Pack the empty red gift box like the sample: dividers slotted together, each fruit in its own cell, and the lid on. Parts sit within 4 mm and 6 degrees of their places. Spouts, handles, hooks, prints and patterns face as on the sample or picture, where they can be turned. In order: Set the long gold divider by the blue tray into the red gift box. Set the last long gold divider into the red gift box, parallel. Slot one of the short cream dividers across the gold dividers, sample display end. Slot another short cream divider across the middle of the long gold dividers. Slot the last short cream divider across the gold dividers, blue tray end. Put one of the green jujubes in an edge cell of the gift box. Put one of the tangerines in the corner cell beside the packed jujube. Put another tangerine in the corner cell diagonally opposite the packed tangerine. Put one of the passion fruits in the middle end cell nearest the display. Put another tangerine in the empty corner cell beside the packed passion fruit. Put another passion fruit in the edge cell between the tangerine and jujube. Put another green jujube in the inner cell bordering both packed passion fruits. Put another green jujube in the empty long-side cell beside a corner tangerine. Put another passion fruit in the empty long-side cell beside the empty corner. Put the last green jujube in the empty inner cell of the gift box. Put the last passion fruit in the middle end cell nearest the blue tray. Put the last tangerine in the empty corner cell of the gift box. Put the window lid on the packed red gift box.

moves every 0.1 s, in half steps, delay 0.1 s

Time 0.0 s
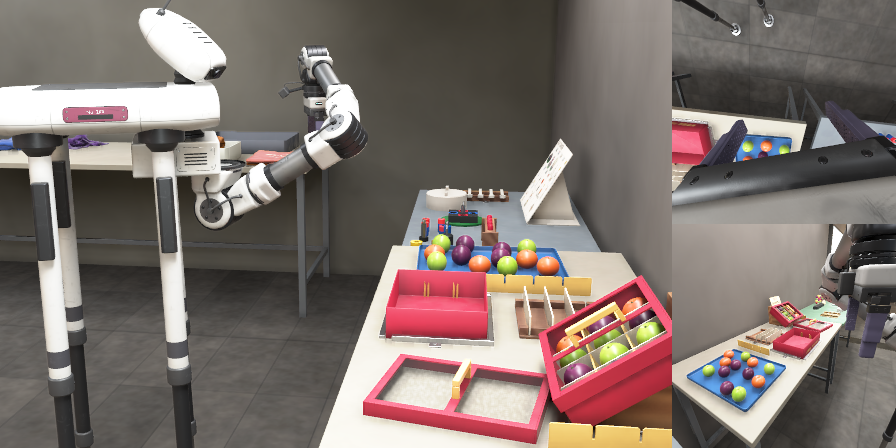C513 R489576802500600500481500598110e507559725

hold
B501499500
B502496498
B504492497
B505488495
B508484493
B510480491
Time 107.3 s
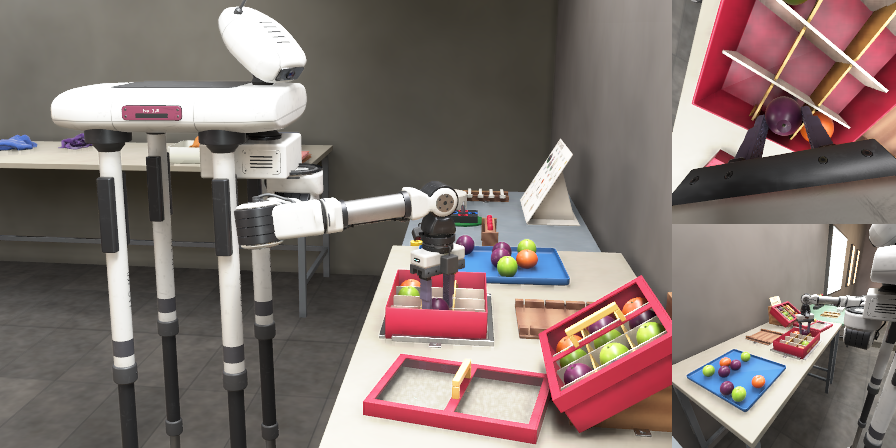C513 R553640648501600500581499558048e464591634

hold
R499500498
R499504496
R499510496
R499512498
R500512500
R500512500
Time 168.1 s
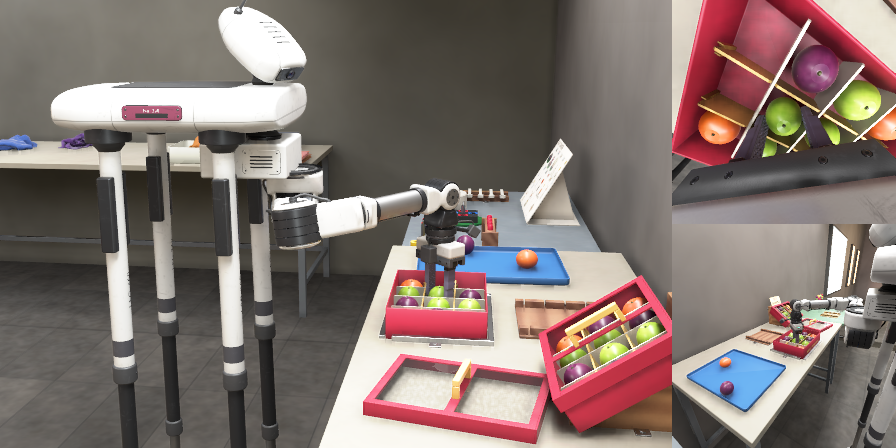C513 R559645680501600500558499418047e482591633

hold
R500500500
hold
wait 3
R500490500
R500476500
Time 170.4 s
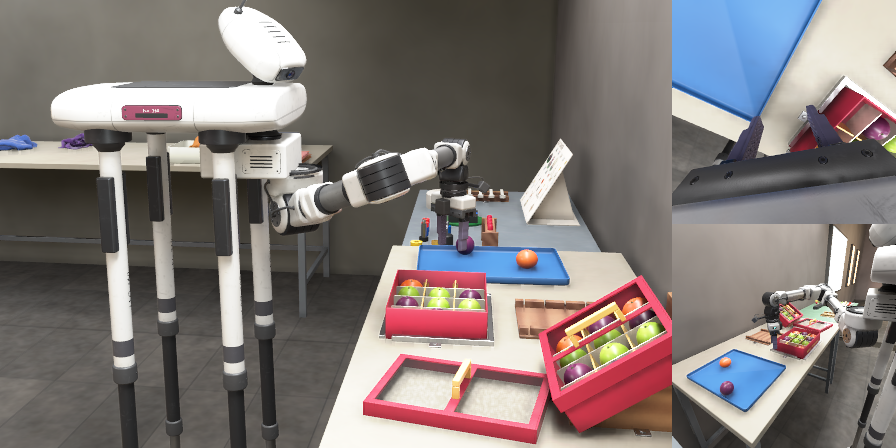C513 R574629735500600499558499418061e531573656

R530502609e586510580
R530500609
R528500607
R528500607
R530500606
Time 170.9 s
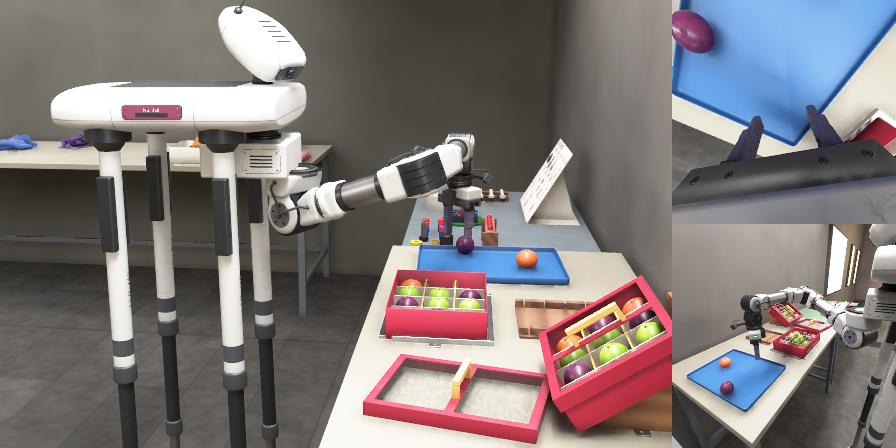C513 R582629762500600499558499418061e550574678

R531498608
R530498609
R528500607
R527504603
R524520583
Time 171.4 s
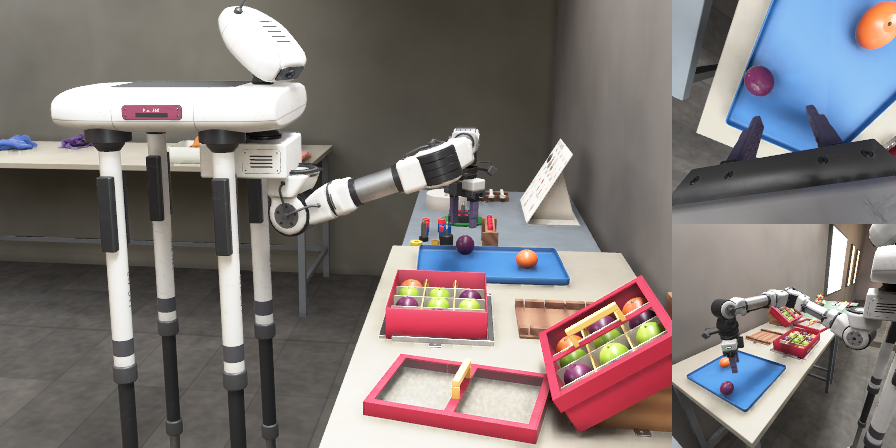C513 R590629790500600499558500418061e561574705

R516534559
R509538531
R504532512
R501518502
R500506500
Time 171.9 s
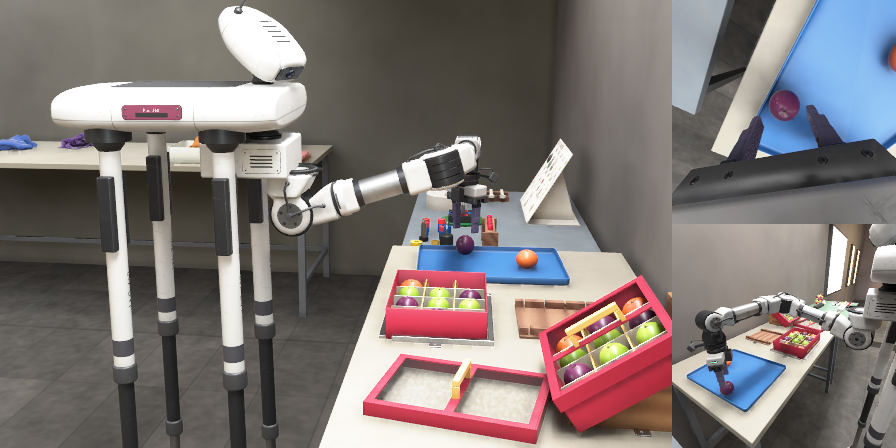C513 R592637798500600500558500418061e563578713

hold
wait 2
R499508498
R499518498500500500497
R499532498
R499540498
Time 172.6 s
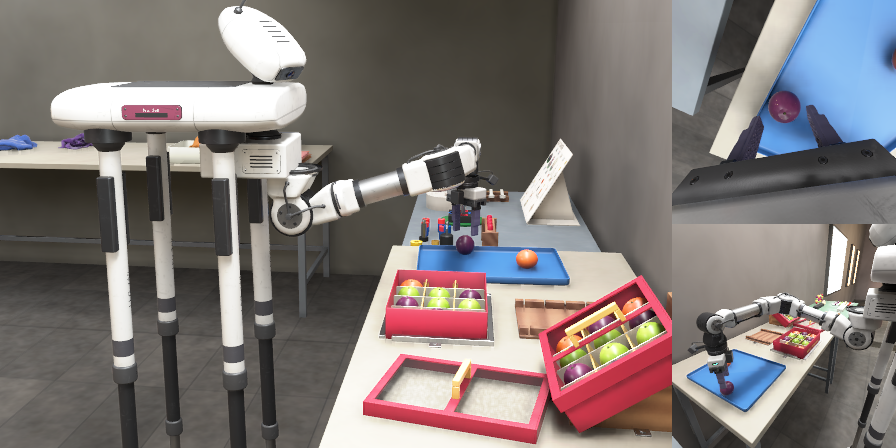C513 R592639798500600500558500418061e564580712

R500536500
R500526500500500500497
R500512500
R500504500500500500497
R500500500
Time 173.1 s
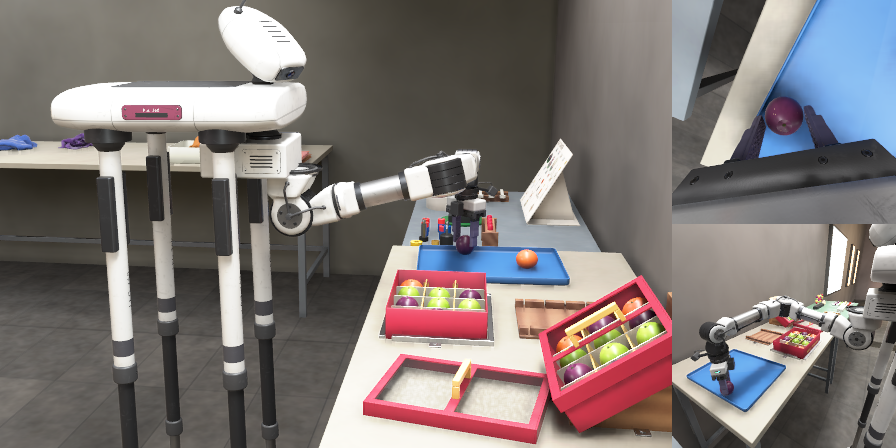C513 R592646798500600500558500418052e564582712

R500500500500500500497
hold
R500500500500500500497
hold
R500494500
R500486500500500500497
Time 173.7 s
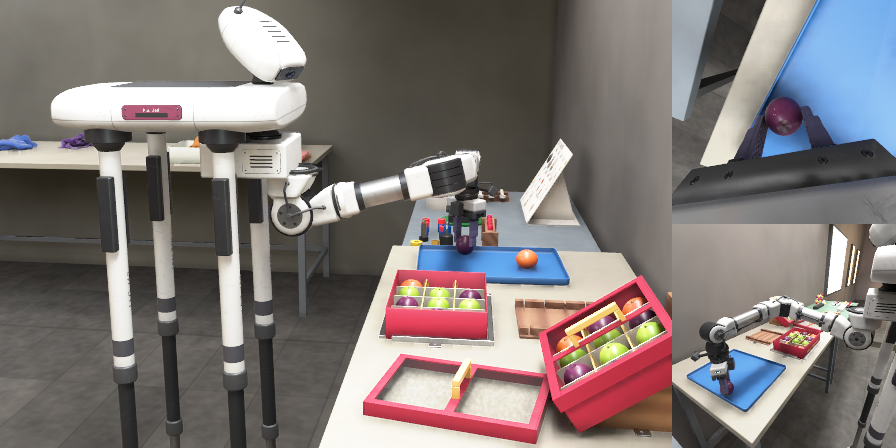C513 R592646798500600500558500418048e564582712

R500470500
R500454500
R499430493
R495414484
R488418459
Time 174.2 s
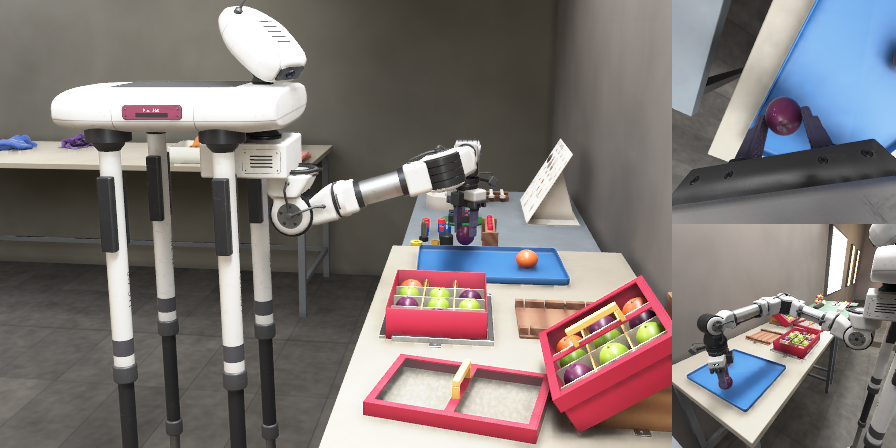C513 R592634797500600500558500418047e562576711

R481440434
R475468410
R470488397
R468498391e465504393
R468500391e459506395
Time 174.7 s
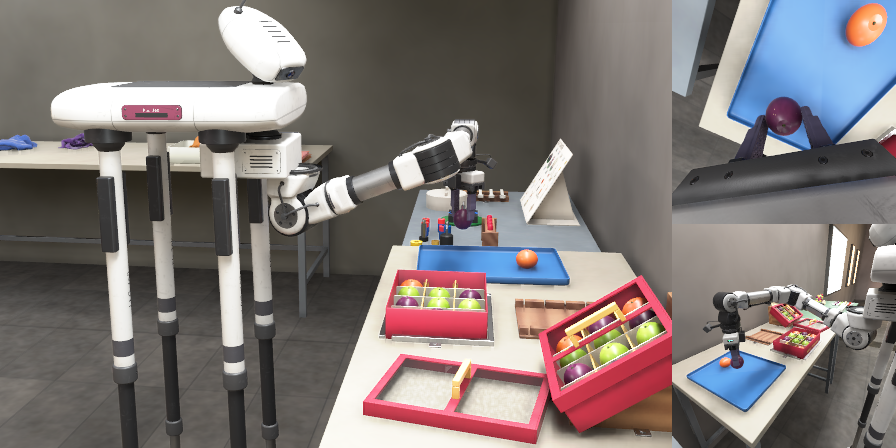C513 R586623777501600500558499418047e555571689

R469502389
R469502389
R468502391
R468500391
R468500391
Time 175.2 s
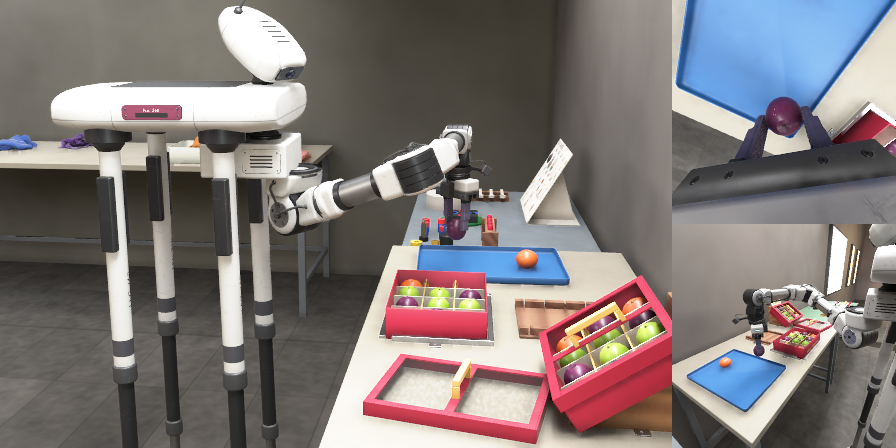C513 R577624749501600500558499418047e539572664

R469500389
R470500391
R469500392e414528430
R469500392
R469500392
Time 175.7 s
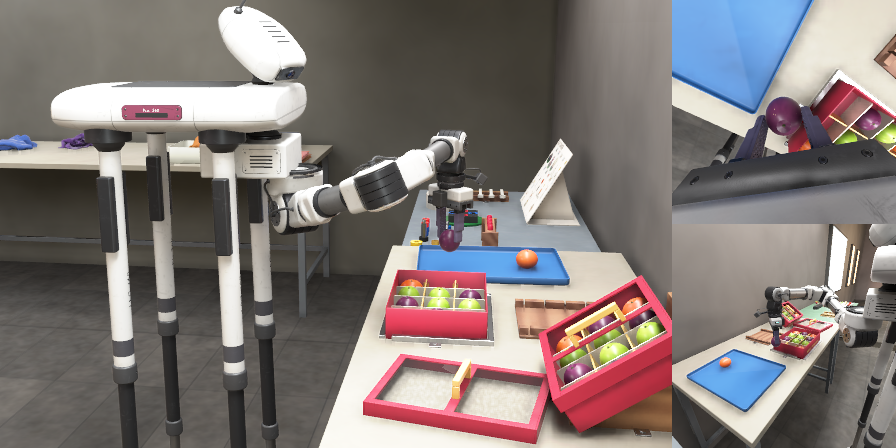C513 R569624721501600500558499418047e517578645

R471500395
R473504404
R480520429
R487542454
R494560479
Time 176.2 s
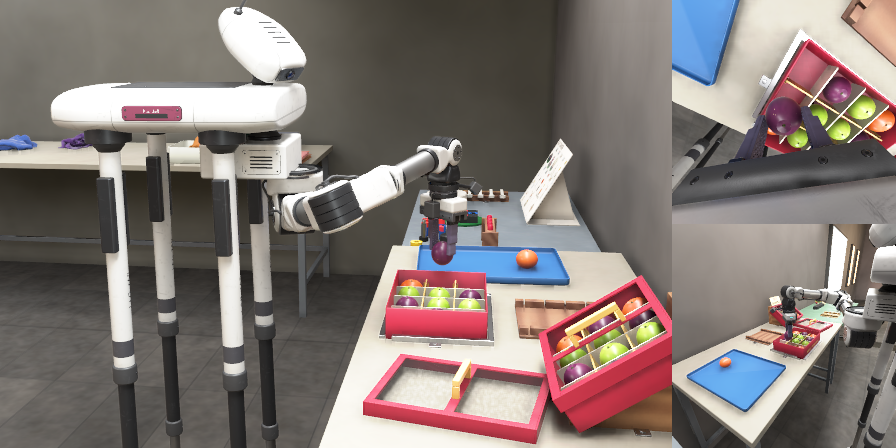C513 R562626698501600500558499418047e498586636

R497566492
R500556500
R500540500
R500520500
hold
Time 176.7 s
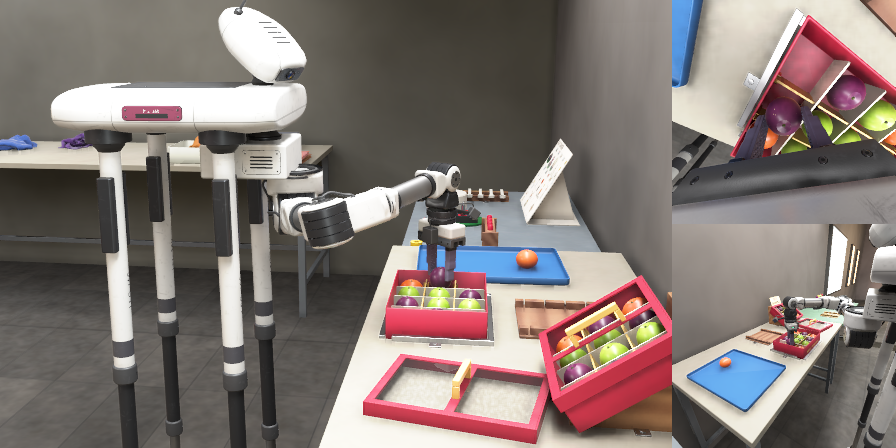C513 R561640697500600499558499418047e497591635

hold
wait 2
R501502502
R502506503500504500500
R502510503
R501510502500504500500
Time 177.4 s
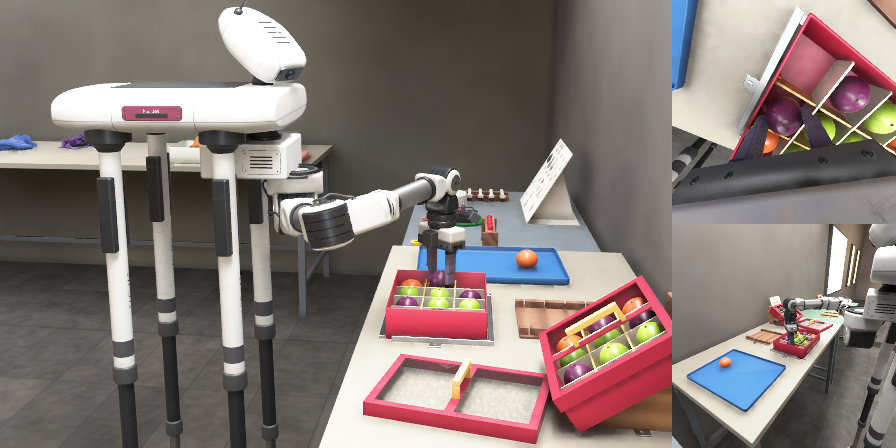C513 R562641697501600499556499417047e497592635

R500510500
R500512500
R500512500
R500510500500500500504
R500506500
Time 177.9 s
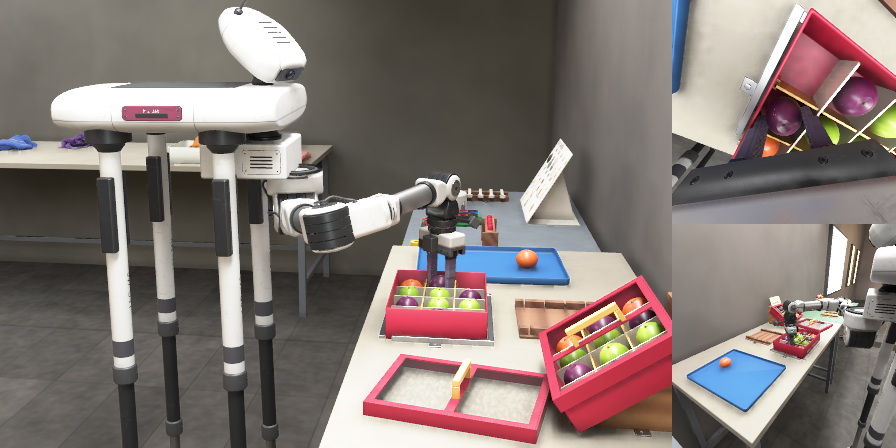C513 R562644697501600499555499417047e497593635

hold
hold
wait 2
R500490500
R500478500
R500460500
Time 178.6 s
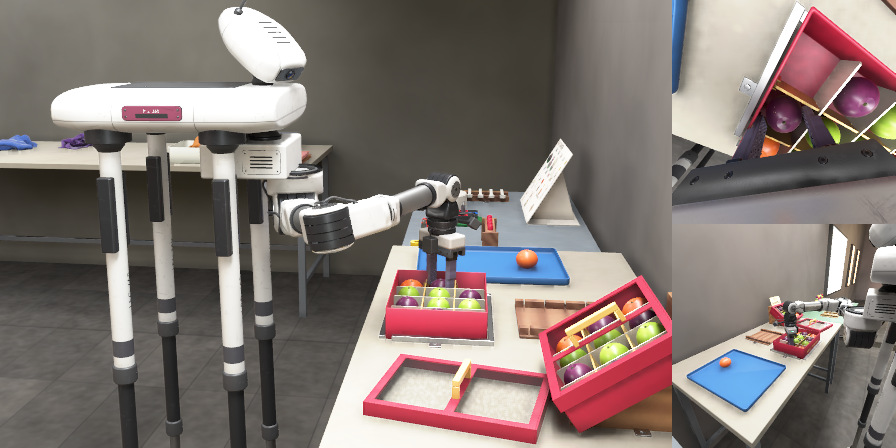C513 R562643697501600499555499417051e497592635

R502446503
R511440511
R523444523500498500514
R543464545
R563486565e592486537
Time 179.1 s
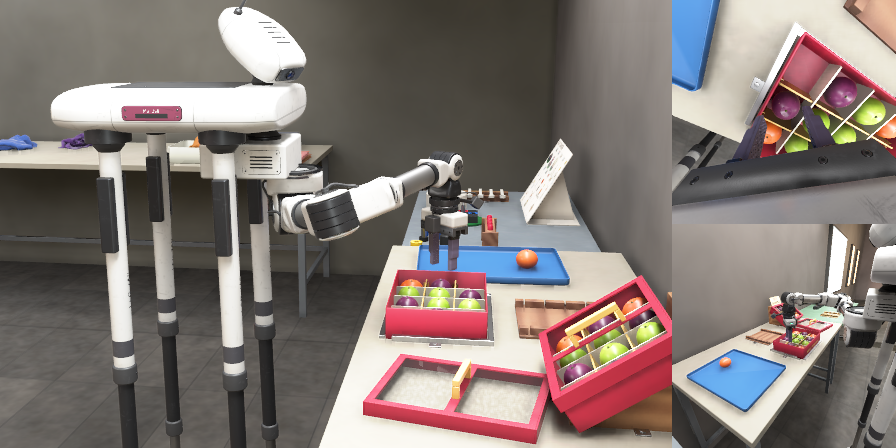C513 R565630700501600499556499417051e504585638

R576498578
R580502582
R580500582
R580500582
R583500583502498499500
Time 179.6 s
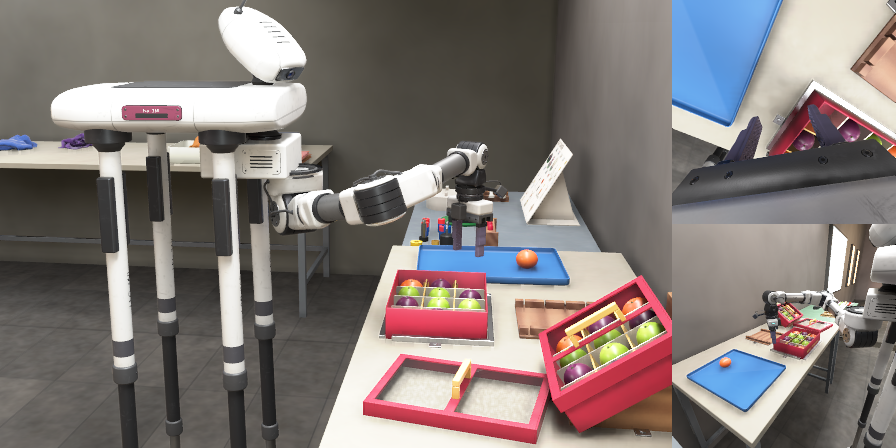C513 R584629720500600499556500417065e531582653

R583502583
R581502584499498498500
R580500582
R583500583
R583500583
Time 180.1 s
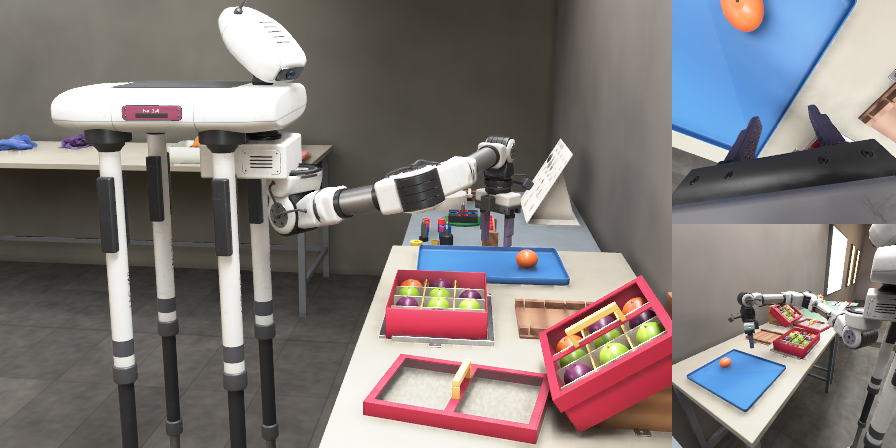C513 R605629741500600499557500418065e551581675

R581500581500498497500
R577504579
R566518565
R550534547
R529540523
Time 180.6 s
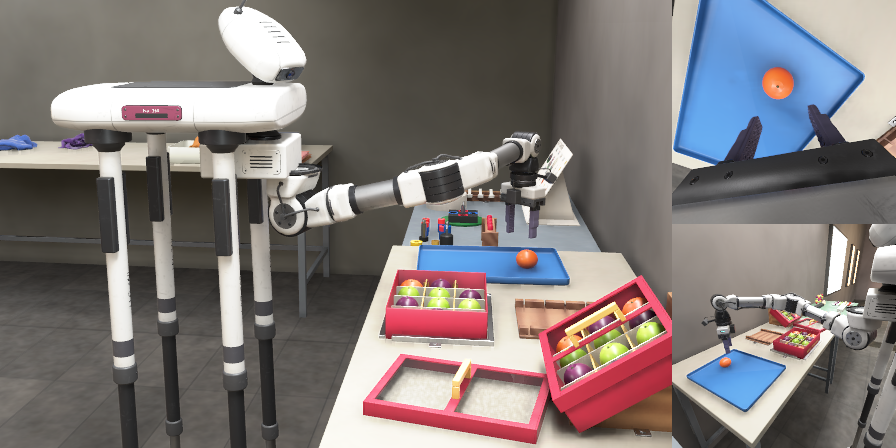C513 R624631760500600499558500419065e562584698

R512534509
R503520500
hold
hold
R500500500
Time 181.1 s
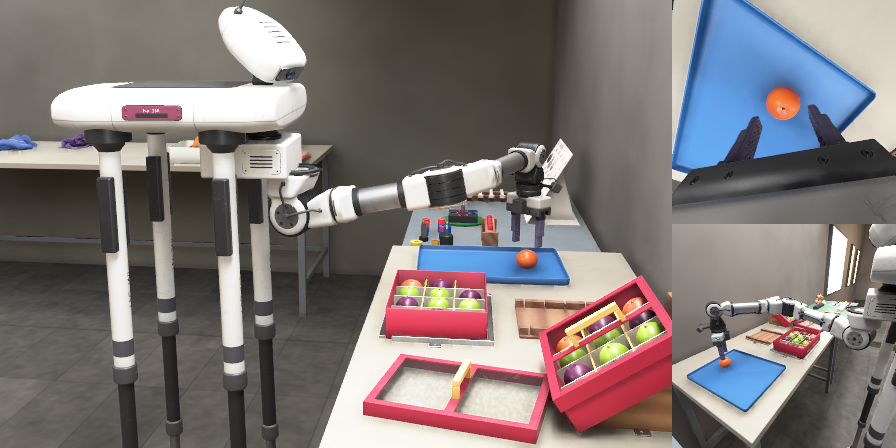C513 R627637762500600499558499419065e563586699

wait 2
R500508500
R499520498500500500497
R499534498
R499542498
R498538501
